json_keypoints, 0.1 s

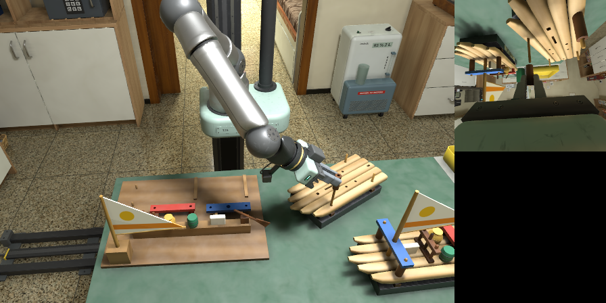R 542 221 165, 1 81 -58, -100 0 0, 14. Camera 1148 -72 780, -77 4 -64, 7 100 -3
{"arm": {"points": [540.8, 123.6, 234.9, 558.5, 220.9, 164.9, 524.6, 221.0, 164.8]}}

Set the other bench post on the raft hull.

{"arm": {"points": [539.7, 123.8, 234.1, 553.9, 221.1, 163.9, 527.0, 221.2, 163.8]}}
